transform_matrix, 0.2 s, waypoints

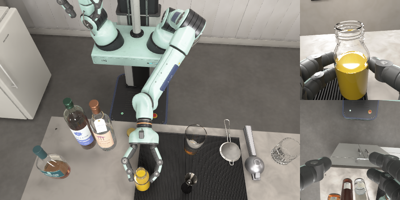R 434 -121 412, 0 0 -100, 0 100 0, 62, tips 0 -43 176, 15 41 178, -15 41 178. L 919 138 86, 95 5 -31, 5 -100 -2, 51, tips 0 41 176, 15 -32 178, -15 -33 178. Camera 1177 190 956, -56 -5 -82, -8 100 0
right matrix: -1.000 0.000 -0.001 0.434 0.000 1.000 0.000 -0.121 0.001 0.000 -1.000 0.412; gripper: 0.062; thumb: 0.000 -0.043 0.176; index: 0.015 0.041 0.178; middle: -0.015 0.041 0.178
left matrix: 0.310 0.050 0.949 0.919 -0.003 -0.999 0.054 0.138 0.951 -0.020 -0.309 0.086; gripper: 0.051; thumb: 0.000 0.041 0.176; index: 0.015 -0.032 0.178; middle: -0.015 -0.033 0.178

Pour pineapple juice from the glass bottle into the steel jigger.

right matrix: -1.000 0.000 0.000 0.433 0.000 1.000 0.001 -0.122 0.000 0.001 -1.000 0.412
left matrix: 0.332 0.110 0.937 0.910 -0.065 -0.988 0.139 0.146 0.941 -0.107 -0.321 0.115; gripper: 0.036; thumb: 0.000 0.016 0.170; index: 0.015 -0.013 0.173; middle: -0.015 -0.012 0.172
